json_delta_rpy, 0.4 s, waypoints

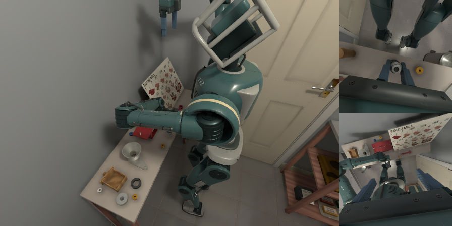R 328 -128 618, 0 0 -100, 0 -100 0, 110. L 283 -11 70, -34 0 -94, -1 100 0, 26. Base. Camera 44 593 839, 26 -67 -69, -93 -37 0

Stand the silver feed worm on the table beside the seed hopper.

{"left": {"position": {"x": -5.9, "y": 9.2, "z": 9.0}, "rotation": {"roll": 0.0, "pitch": -0.1, "yaw": 0.0}, "grip": 0.16}, "base": {"forward": -0.1, "left": 0.1, "turn_left": 0.0}}
